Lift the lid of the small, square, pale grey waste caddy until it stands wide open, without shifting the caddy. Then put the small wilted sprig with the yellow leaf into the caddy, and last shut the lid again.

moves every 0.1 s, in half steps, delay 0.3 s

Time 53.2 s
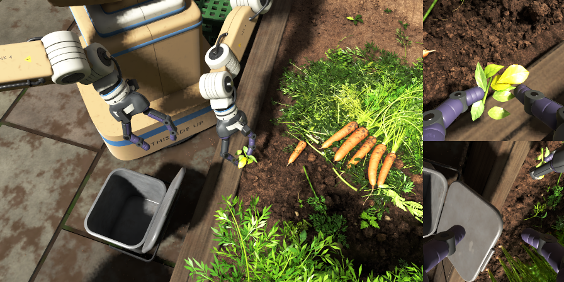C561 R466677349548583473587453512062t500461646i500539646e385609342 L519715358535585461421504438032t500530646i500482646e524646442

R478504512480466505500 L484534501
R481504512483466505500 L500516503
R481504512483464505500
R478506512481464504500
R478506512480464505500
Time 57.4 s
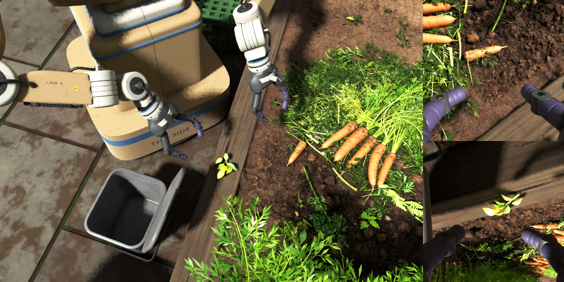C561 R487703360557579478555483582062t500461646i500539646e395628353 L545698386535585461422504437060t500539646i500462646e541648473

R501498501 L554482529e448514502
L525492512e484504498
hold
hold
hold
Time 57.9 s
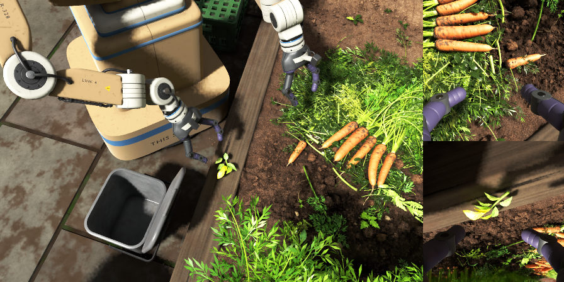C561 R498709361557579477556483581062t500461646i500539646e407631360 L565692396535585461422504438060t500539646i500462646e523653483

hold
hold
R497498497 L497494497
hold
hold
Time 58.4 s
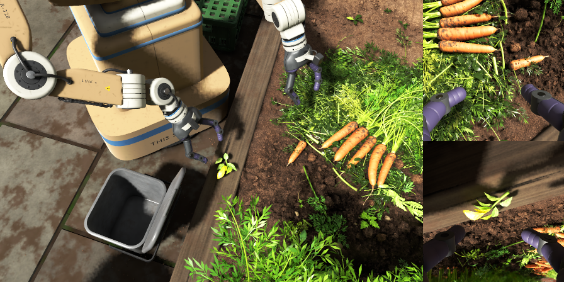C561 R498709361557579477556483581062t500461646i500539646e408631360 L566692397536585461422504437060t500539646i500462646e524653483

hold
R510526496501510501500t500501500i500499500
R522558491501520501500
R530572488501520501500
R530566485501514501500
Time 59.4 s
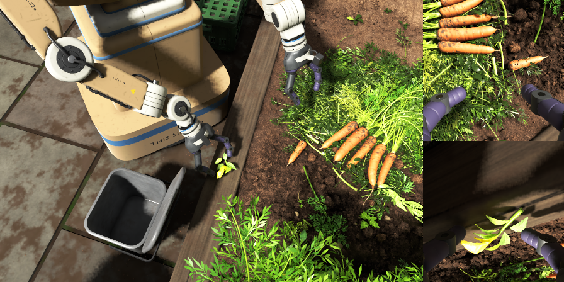C561 R505725357552580472566483573060t500461646i500538646e421636375 L566692396536585461422504437060t500539646i500462646e525653483

hold
Rt500504500i500495500
hold
Rt500505500i500495500
Ri500495500
Rt500504500i500495500
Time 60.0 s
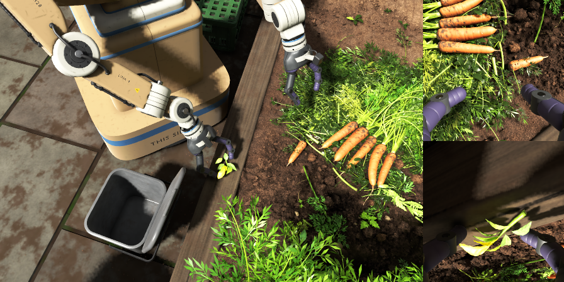C561 R506727356552580471567484573056t500463646i500536646e424635378 L566692396536585461422504437060t500539646i500462646e525653483

Rt500504500i500495500
Rt500504500i500495500
Rt500504500i500495500
R498498504t500504500i500495500
Rt500504500i500495500
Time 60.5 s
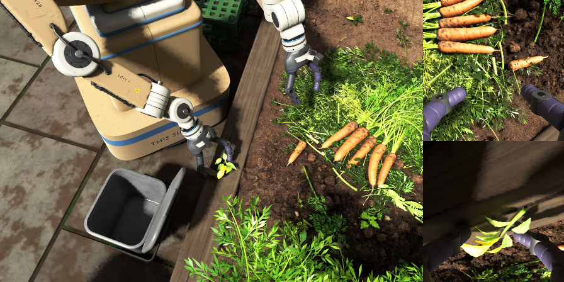C561 R506727356552580471567483573045t500468646i500529647e424635378 L566692396536585461422504437060t500539646i500462646e525653483

Rt500504500i500495500
Rt500499500i500495500
Rt500502500i500496499
Rt500504499i500494498
hold
Rt500505499i500494498
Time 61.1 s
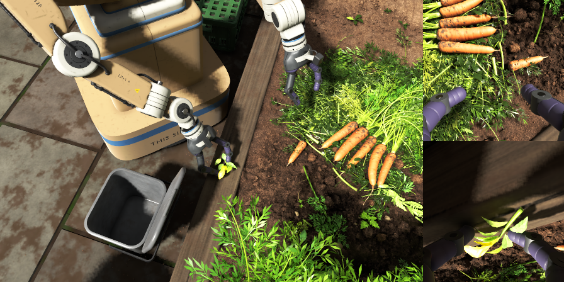C561 R506727357552580471566483573036t500471646i500523647e424636378 L566692396536585461422504437060t500539646i500462646e525653483

hold
hold
R499484501 L501488501
R497464503 L503478503
R486434505500504500500i500495499 L506472503
R473416512503508500500i500496499 L506472503
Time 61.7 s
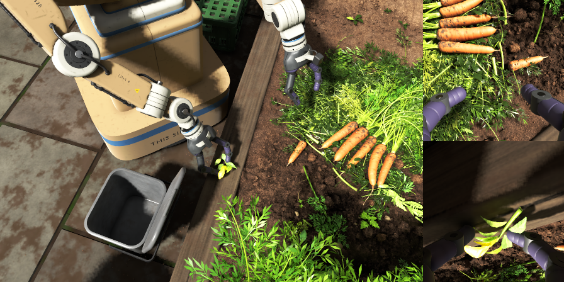C561 R506727357552580471566483573034t500472646i500522646e424636378 L566692396536585461422504437060t500539646i500462646e525653483

R458430517507516499500 L506472503
R448460518513526499500i500494498e450508479 L504474504
R443484521516534499500e456516494 L505472506
R444494519516536499500t500504499 L504472504
R444500519516536499500 L506474503
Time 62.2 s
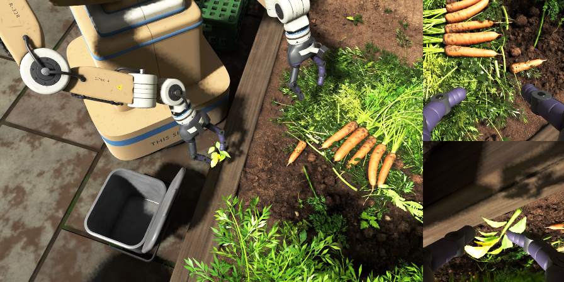C561 R500712359550581470572481567034t500472646i500523646e412634366 L567686397536585461422504437060t500539646i500462646e522654481

R446500518516536499500 L506474503
R446500518516536499500 L506474503
R446500518516534499500i500495499 L507472504
R446502518516534499500t500503500i500496500 L505474506
R447502519516534499500 L504474504
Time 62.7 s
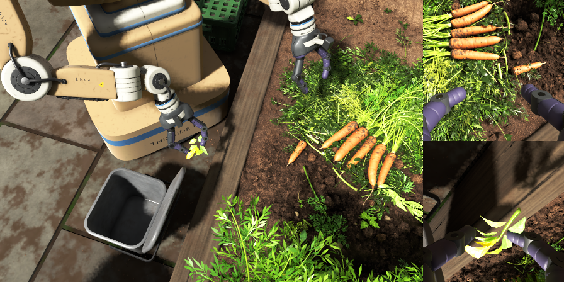C561 R485711364540585467589472537033t500472646i500522646e401639367 L569679398536585461422504437060t500539646i500462646e520655478

R446500521514534500500i500496499
R444500519514534500500t500504499i500495498 L500492500
R446500518516534499500
R447500517516536499500
R446502510514536500500
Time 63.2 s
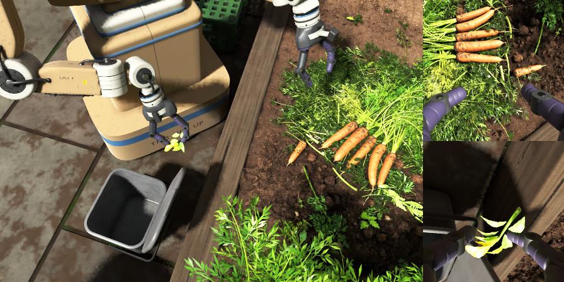C561 R471712369531590469595469504033t500472646i500522647e389646373 L570675399536585461422504437060t500539646i500462646e519655474

R443504498513536499500
R442506470510534499500
R440506441506534500500
R443508422500530500500
R445510412499530501500
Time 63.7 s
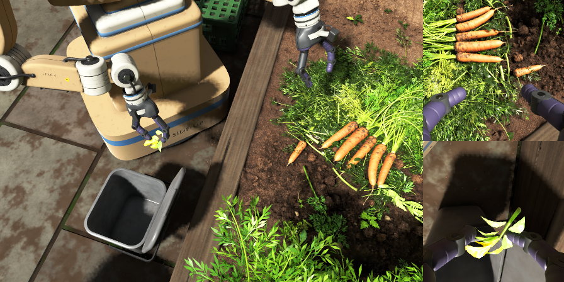C561 R456713370522594473591470470033t500473646i500522646e378650383 L570675398536585461422504437060t500539646i500462646e519655474

R446508408500530500500e487496495
R445510409500530500500e495496491
R449514408497528500500e499494484
R455524411499526501500e506494478
R474544420500518500500
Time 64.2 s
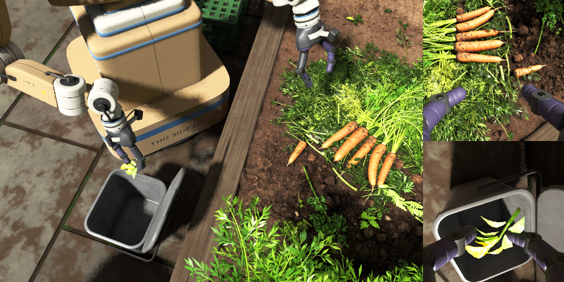C561 R443716351515594470580471448033t500473646i500522646e371650387 L570675398536585461422504437060t500539646i500462646e519655474

R494568435500508500500
R505582441497504500500
R510582449
R510570458t500504499i500494499
R510554469t500505499i500493499
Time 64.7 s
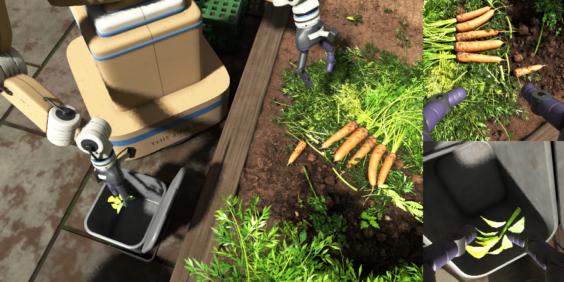C561 R435726330509595468569472434033t500473646i500522646e375648380 L570675398536585461422504437060t500539646i500462646e519655474

R508544476
R506538478
R503520486
hold
Rt500504499i500494498
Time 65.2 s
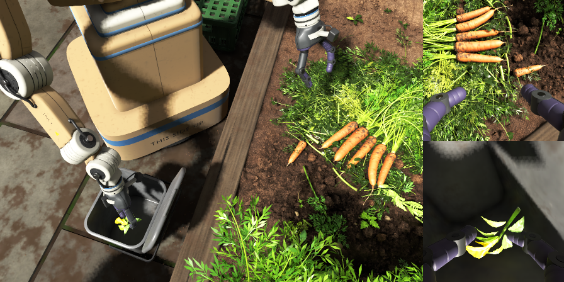C561 R437745318509594467569471434032t500473646i500522647e393645373 L570675398536585461422504437060t500539646i500462646e519655474

R497496503t500503499i500495498
hold
Ri500495499
R500494503 L501496501
R500494506
L500498503
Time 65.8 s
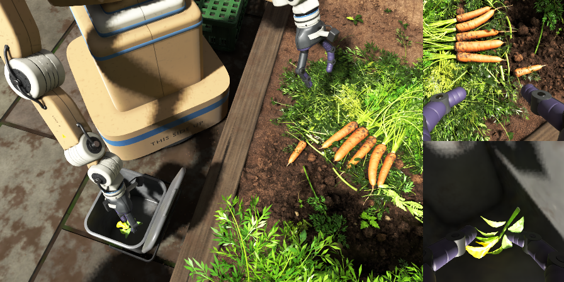C561 R437747317509594467569470434032t500473646i500522646e401643371 L570675398536585461422504437060t500539646i500462646e519655474

hold
hold
hold
R499502501e506504500 L500504500
R497518506e501524504 L499518501e506518500
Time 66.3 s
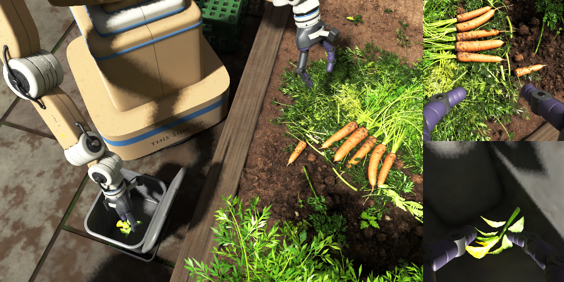C561 R437747318509594467569471434032t500473646i500522647e400643372 L570675399536585461422504437060t500539646i500462646e519655474

R497538508501500501500e500544506 L497536503501500501500e513534505
R497550506e505554506 L499548501e515542508
R499554501e516552502 L501556501e512546507
R500546500e501554504 L500546500e510544505
R500538500e490558507 L499540501e511544503
R500530497e480560511 L500532500e514542500
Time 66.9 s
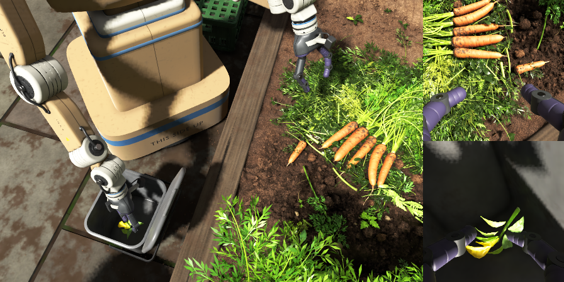C561 R437753319508594468569472434032t500473646i500522647e401651373 L570681399535585462422504437060t500539646i500462646e520661476

R503516494499500499500e474558513 L501518499499500499500e519538496
R502502496e484534512 Le517522498
hold
L500494500
L499500501500500500500
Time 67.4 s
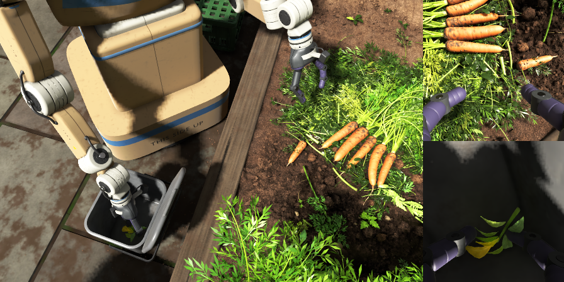C561 R437765318508594468569472433032t500473646i500522647e397666375 L570693399536585462422504437060t500539646i500462646e523672477

hold
R500504500
R501520499
R500528497t500502500i500497499
R499518499t500501500i500499500
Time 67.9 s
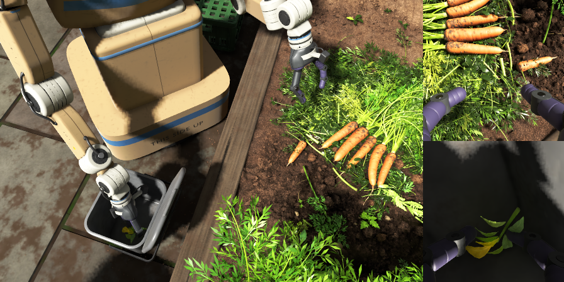C561 R437765318508594467569471434032t500473646i500522647e396667376 L570692399536585461422504437060t500539646i500462646e524672477

Rt500498500i500502500
Rt500496500i500504500
Rt500493500i500509500
Rt500488500i500517499
Rt500492500i500513500
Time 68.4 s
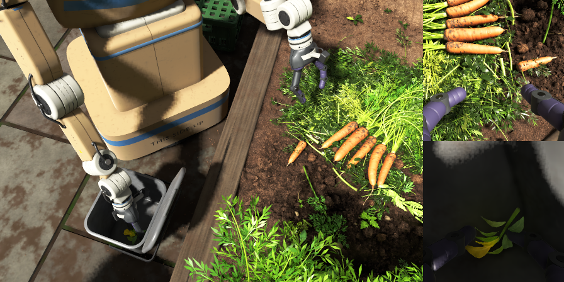C561 R438770317509594468569471434033t500473646i500523647e406663372 L570693399536585461422504437060t500539646i500462646e524672477

hold
hold
hold
R498490504
R498472510
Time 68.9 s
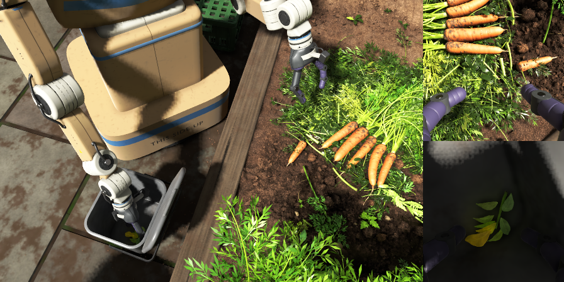C561 R438770317508594468569471434061t500461646i500539647e406663372 L570693399536585461422504437060t500539646i500462646e524672477

R495454515
R495446518
R495442518
R494426522
R492404529
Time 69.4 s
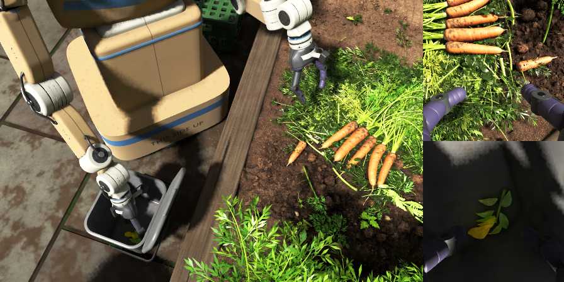C561 R437764319508594468569471434061t500461646i500539647e396667377 L570692399536585461422504437060t500539646i500462646e524672477

R490392534
R492400532
R497436520e470498503
R498474507500500500500e477490472
R499494499e482484457
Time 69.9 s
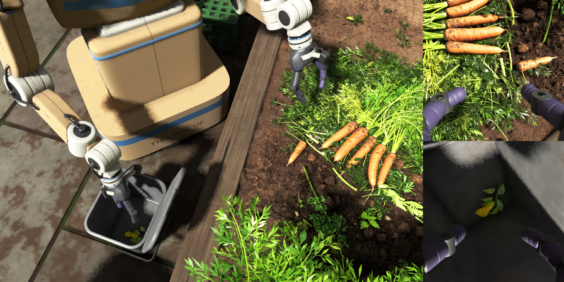C561 R435742326509594467569471434061t500461646i500539647e380671387 L570692399536585461422504437060t500539646i500462646e524672477

Re486482456
Re489480453
Re492478450
Re493476449
R500496500e498474448
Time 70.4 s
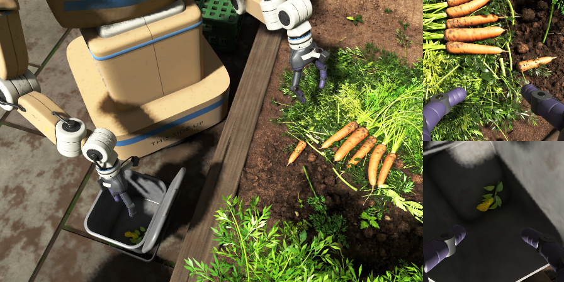C561 R435737328508594467569470434061t500461646i500539647e374668382 L570692399536585461422504437060t500539646i500462646e524672477

Re499470446
Re502466443
R500498500e506464445
Re510462447
Re513462449
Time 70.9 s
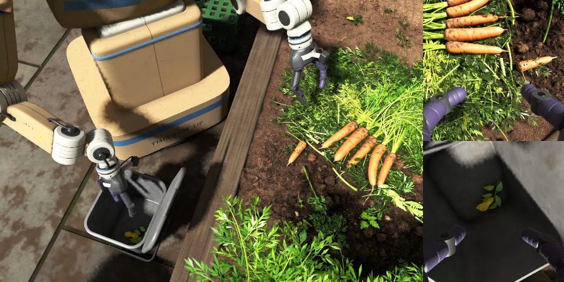C561 R435737328508594467569470434061t500461646i500539647e372662368 L570693399536585461422504437060t500539646i500462646e524672477

Re516460452
Re520458454
Re523456454
R500498500500500500500e527458458
R500480503500498500500t500509500i500490500e520458462
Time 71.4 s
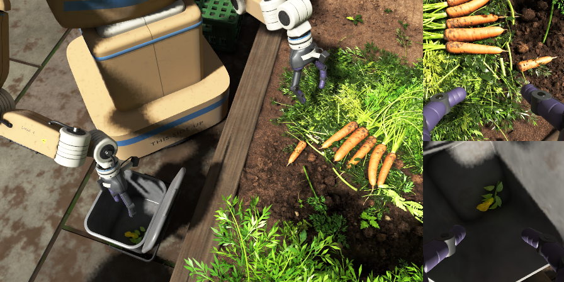C561 R435737328508594467569471434061t500461646i500539647e374652355 L570693399536585461422504437060t500539646i500462646e524672477

R502440511501496499500t500512500i500488500e504456469
R505406514503490497500t500512500i500488499e490458474
R515390505504482496500t500502500i500496499e490452474
R523390492506476495500t500502500i500497500e495442469
R529390487507474493500t500502500i500497500e500436470
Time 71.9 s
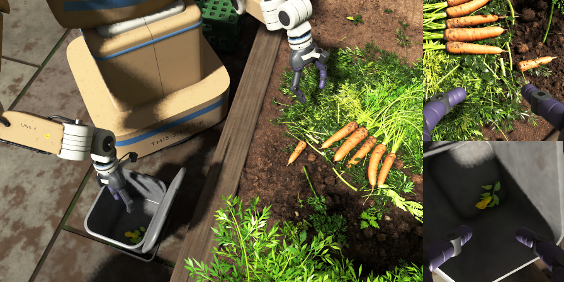C561 R435729329510594467570470435043t500470646i500530647e378641345 L570692399536585461422504437060t500539646i500462646e524672477

R530390485507472493500t500502500i500498500e498436474
R530392485507472493500t500502499i500497499e499428476
R530390485507472493500t500501500i500499500e501412475
R532388484507472493500t500503499i500496499e501414480
R539398483507472493500t500504499i500494499e509422486
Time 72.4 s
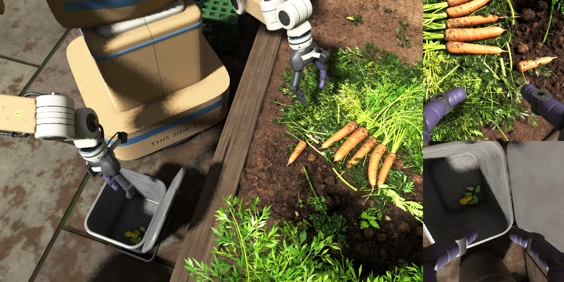C561 R441702327522594475581468450034t500474646i500525646e375625338 L570692399536585461422504437060t500539646i500462646e524672477

R556414478507476493500e530438488
R575442471506482495500t500498501i500502501e558460489
R590480468
R602506465
R604516465
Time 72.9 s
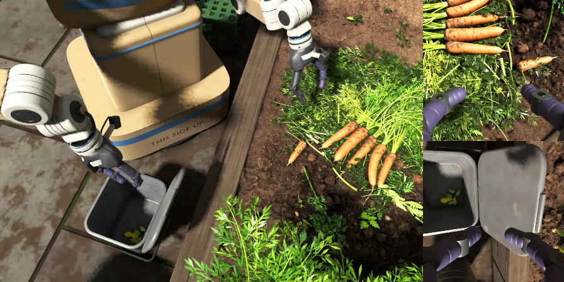C561 R453677322532594488588466468024t500478645i500520645e377605333 L570693399536585461422504437060t500539646i500462646e524672477

R586514472
R547508483497500500500
R514502495
hold
hold
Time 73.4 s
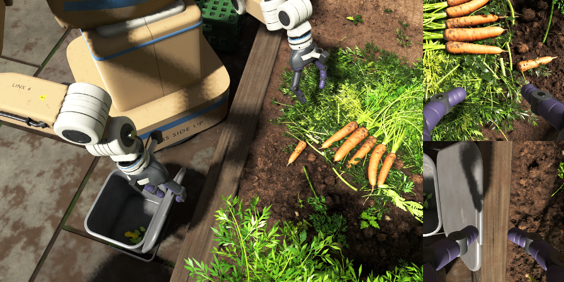C561 R476679314532594490589466469031t500475646i500523646e401604333 L570693399536585461422504437060t500539646i500462646e525672477

hold
hold
R500500500
hold
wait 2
R490526504
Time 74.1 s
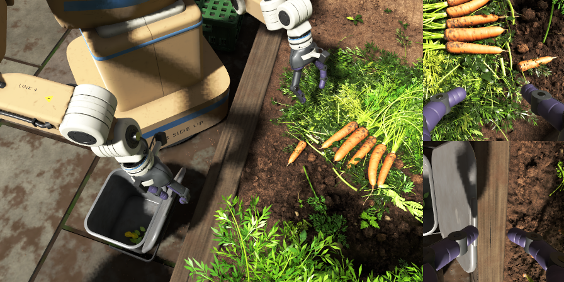C561 R477679314532594489589466470031t500475646i500523646e403604334 L570693399536585461422504437060t500539646i500462646e524672477

R480556508
R474576510
R471572510
R461540514499500496500
R451500518497500494500e438504495
